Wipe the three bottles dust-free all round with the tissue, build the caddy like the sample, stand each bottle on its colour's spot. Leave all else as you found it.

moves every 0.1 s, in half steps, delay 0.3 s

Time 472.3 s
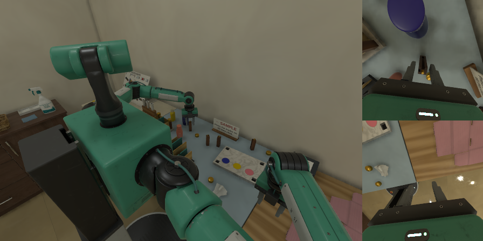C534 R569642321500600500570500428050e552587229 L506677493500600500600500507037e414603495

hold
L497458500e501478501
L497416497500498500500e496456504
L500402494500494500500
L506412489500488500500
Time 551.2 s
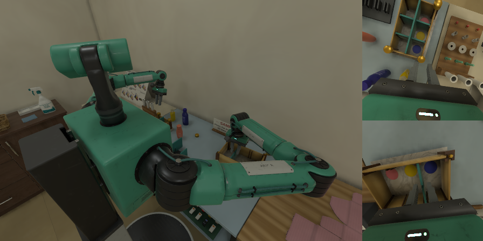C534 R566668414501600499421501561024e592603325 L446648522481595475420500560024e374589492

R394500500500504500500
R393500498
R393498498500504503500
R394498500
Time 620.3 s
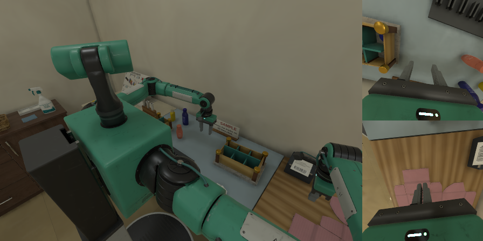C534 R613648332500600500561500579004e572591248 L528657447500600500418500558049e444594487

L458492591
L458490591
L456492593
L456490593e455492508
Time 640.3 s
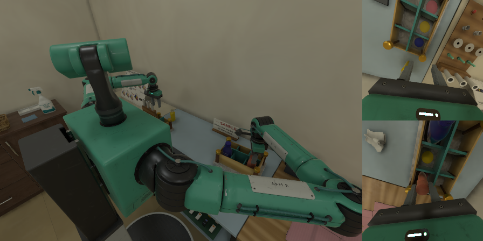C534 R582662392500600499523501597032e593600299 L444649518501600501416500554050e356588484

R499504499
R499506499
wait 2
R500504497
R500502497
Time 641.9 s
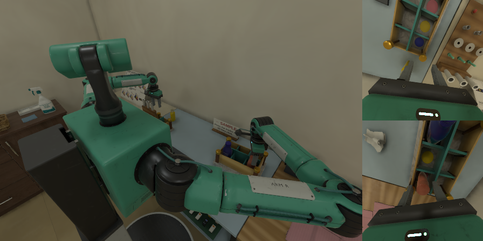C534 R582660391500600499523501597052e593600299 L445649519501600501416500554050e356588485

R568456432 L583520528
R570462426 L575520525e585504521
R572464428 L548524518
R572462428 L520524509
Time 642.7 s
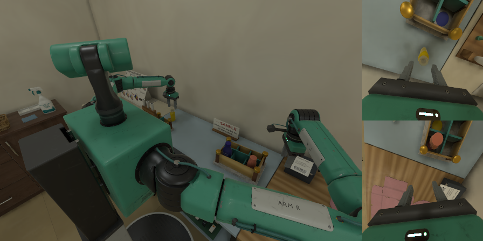C534 R608639368500600500523500597052e588592278 L472660529500600500416500554050e385591495

R560484439e492496480
R546500453e493502487
R524504474e499500496
hold
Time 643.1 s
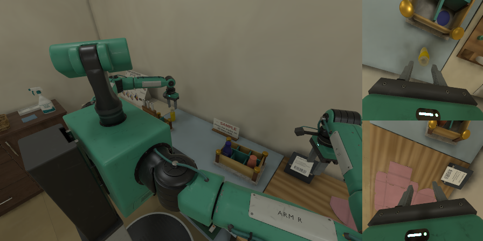C534 R624632353500600500523500597052e585589269 L472661529500600500416500554050e386592495

hold
hold
hold
hold
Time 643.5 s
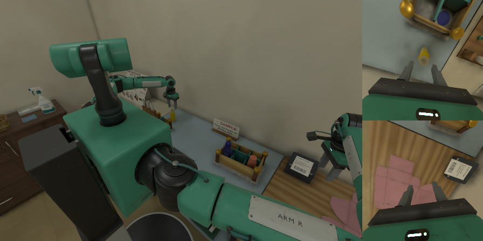C534 R629632348500600499523501597052e584589266 L472661529500600500416500554050e386592495

L496498499
R496498501 L494498500
hold
hold
hold
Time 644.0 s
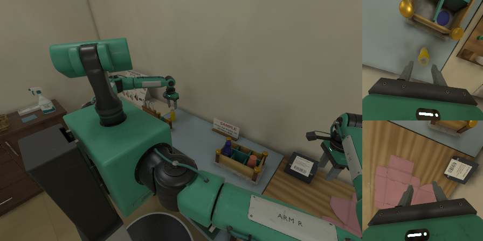C534 R628633348500600499523501597052e584589266 L472661529500600500416500554050e386592495

L494518497
L492536494499500501500
L493532496
R499498499 L496520499
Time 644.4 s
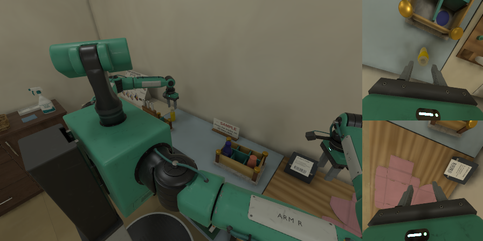C534 R628633348500600499523501597052e584589266 L472661530501600500416500554050e385592495

L497508497
L499502499
hold
L499498499
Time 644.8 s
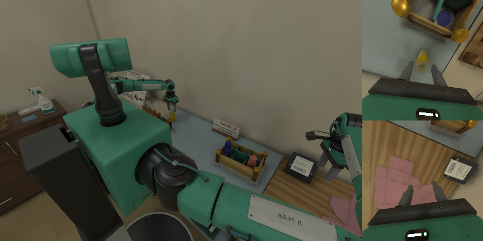C534 R628633348500600499523501597052e584589266 L470668529500600500416500554050e385594495

L499498499500500500460
L499498499500500500460
L499498499500500500460
L499498499500500500490
L499498499501500499490
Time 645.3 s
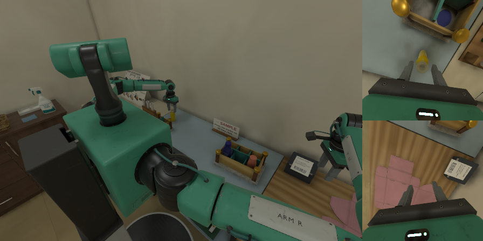C534 R628633348500600499523501597052e584589266 L471668529500600500416500554043e386594495

L499498499501500499490
hold
hold
hold
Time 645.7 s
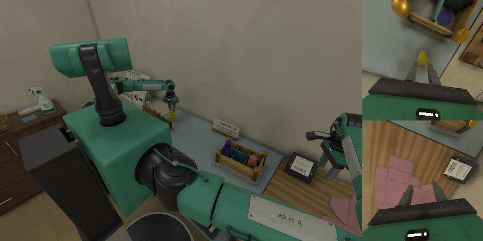C534 R628633348500600499523501597052e584589266 L471668529500600500416500554028e385594495

hold
L496458499
L496416499e496468501
L497400497e501462501
L497402497e503464500
L497402500
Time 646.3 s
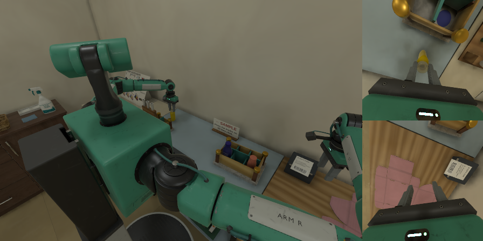C534 R628633348500600499523501597052e584589266 L471665529500600500416500554028e385593494

L499406499
L503412492500498500500
L510424482500496500500
L525442462500492500500
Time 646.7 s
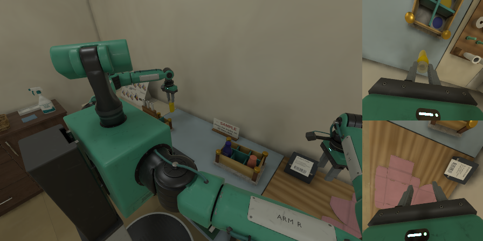C534 R628633348500600499523501597052e584590266 L471643529500600500416500554028e383585494

L539462445500488500500
L551482431500484500500e541482505
L558494422500482500500
L561498413500482500500
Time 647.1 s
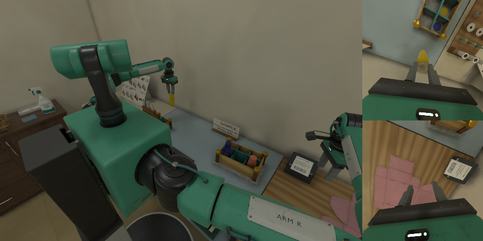C534 R628632348500600499523501597052e584590267 L474626525500600500414500551028e386580494

L561500413499480499500
L562498415499480499500
L561498416500482500500e566490500
L561498416500482500500e569488497
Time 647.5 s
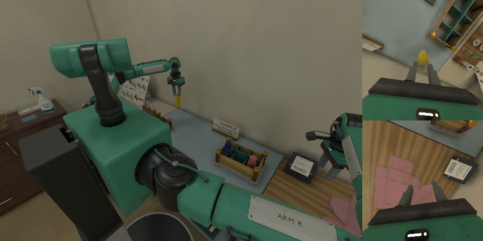C534 R628633348500600499523501597052e584589266 L487624508500600501408499539028e394577495

L562498415499480499500e572490494
L562498415499480499500e577488490
L561498416500480500500
L561498416501480499500
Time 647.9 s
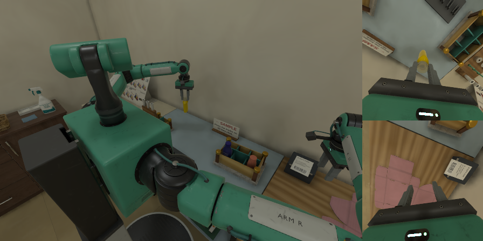C534 R628633348500600499523501597052e584589266 L501624490499600500403499525028e408576495

L561500416500482497500
L559498417499482499500
L559498417499480499500e583490470
L561498416499480499500e583486465
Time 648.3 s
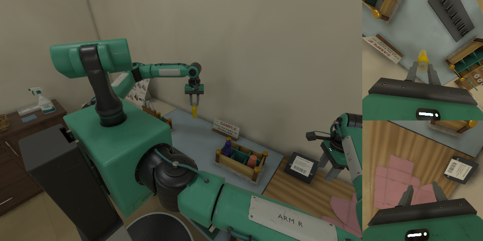C534 R628633348500600499523501597052e584589266 L515624471499600501400499509028e425573492

L561498416500482500500
L561498416501482499500
L561498416500480497500
L561498416499480499500
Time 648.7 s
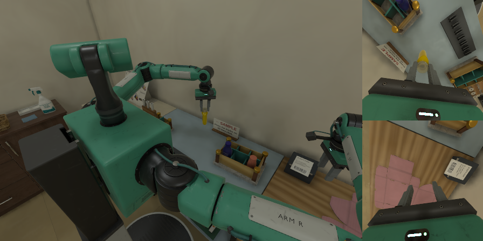C534 R628633348500600499523501597052e584589266 L530624452499600500400499494028e443571486

L559498417499482499500e579494440
L561498416500482497500e576492435
L559498415501480499500e576500429
L559498415500480500500e572502425
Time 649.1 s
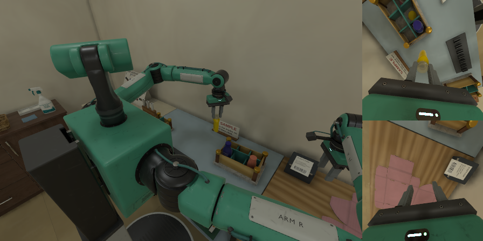C534 R628633348500600499523501597052e584589266 L544624434499600500402499480028e461570475

L558500419499482499500e565500423
L551508429500484497500
L543520441500486497500
L526536464
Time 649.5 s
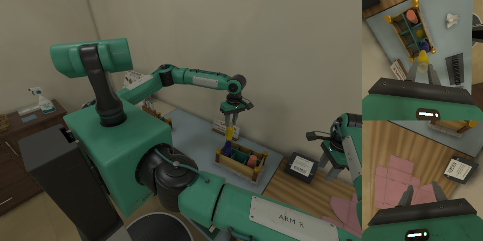C534 R628633348500600499523501597052e584589266 L558624415499600500406499465028e477569460

L510550482500496500500
L501546496
L497536500
L496524501
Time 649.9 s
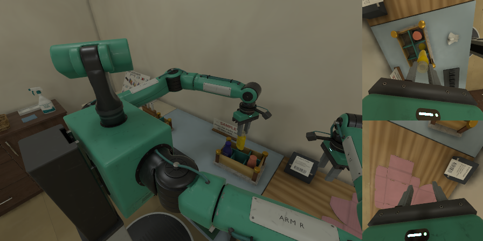C534 R628633348500600499523501597052e584589267 L568629402500600500410500456028e487572448

L496514499
L496506499
hold
hold
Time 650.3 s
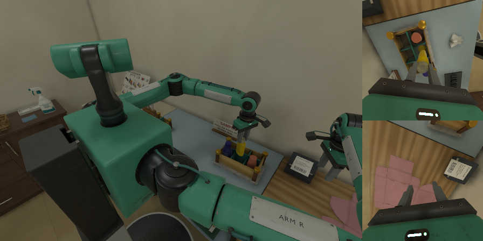C534 R628633348500600499523501597052e584589267 L569638401499600500411499455028e488577447

hold
L497498500
hold
L496498501
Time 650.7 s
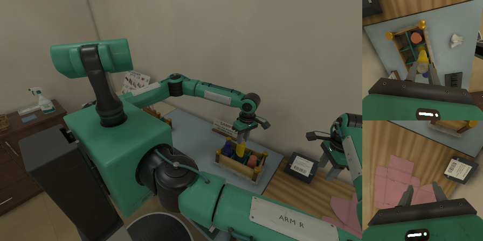C534 R628633348500600499523501597052e584589267 L569639401499600500410499455028e488578447

hold
hold
hold
L497518503500498500500
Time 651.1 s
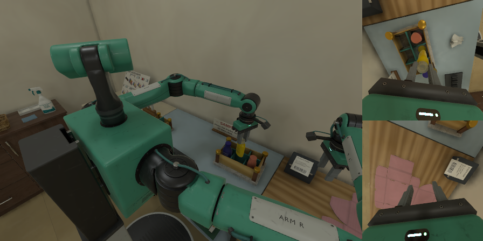C534 R628633348500600499523501597052e584589267 L569640401499600500410499455028e488578448

L498540507e503518497
L499558504
L499566501
L497572500
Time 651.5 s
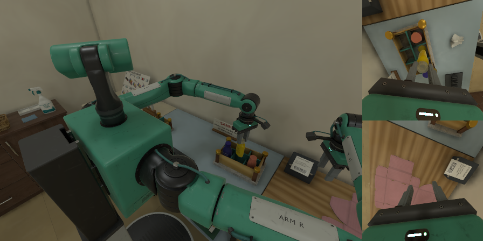C534 R628633348500600499523501597052e584589267 L569641401499600500411499455028e488579448

L497568500
L497550500
L497528500
L496510499
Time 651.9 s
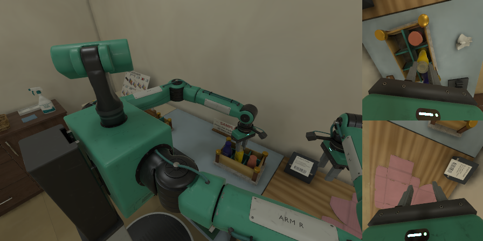C534 R628633348500600499523501597052e584590267 L569656402499600500411499455028e489586448

hold
hold
hold
L497502500
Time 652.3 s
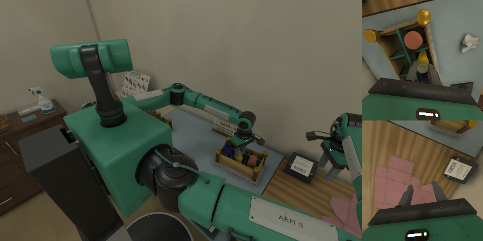C534 R628632348500600499523501597052e584590267 L569663402499600500411500455028e489591447

L496500499
hold
L496500499500500500520
hold
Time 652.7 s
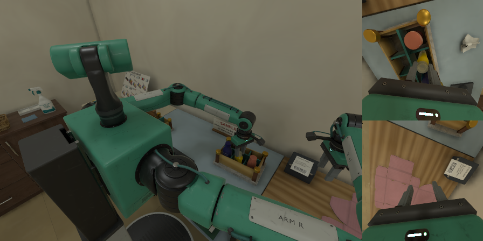C534 R628633348500600499523501597052e584590267 L569663402499600500411499455028e489591447

hold
hold
L497492500
Re501498504 L497464500e501478496
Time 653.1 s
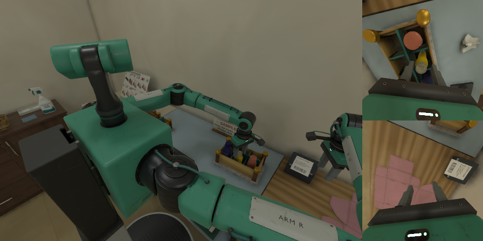C534 R628633348500600499523501597052e584590267 L569663402499600500411499455048e489591447

L497434500e499460499
Re503498506 L496420499e497458500
L496420499499500499500e496460501
L497432500e499468499
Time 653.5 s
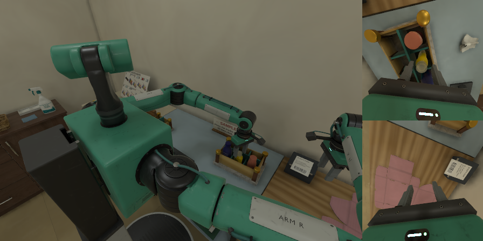C534 R628633348500600499523501597052e584589267 L569660402499600500411499455048e489589447

L496450499
L497472500
L497490500501500499500
hold
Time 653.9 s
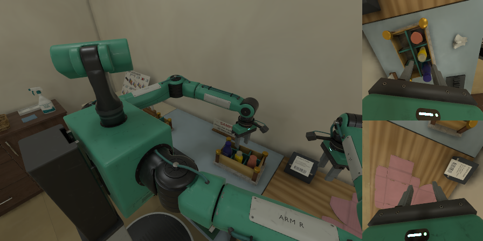C534 R628633348500600499523501597052e584589267 L569644402500600500411500455048e488579448

hold
hold
hold
hold
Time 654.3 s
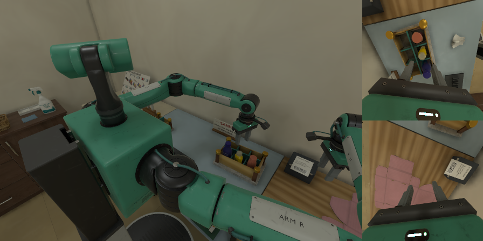C534 R628633348500600499523501597052e584589267 L569641402501600500411501455048e488578448

hold
hold
hold
hold
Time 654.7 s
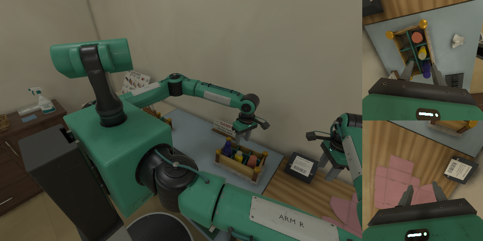C534 R628633348500600499523501597052e584589267 L569641402500600500411501455048e488578448

hold
hold
hold
hold
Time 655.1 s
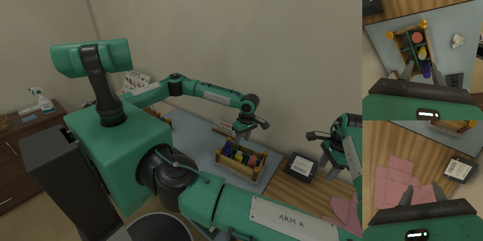C534 R628633348500600499523501597052e584589267 L569641402500600500411501455048e488578448

done
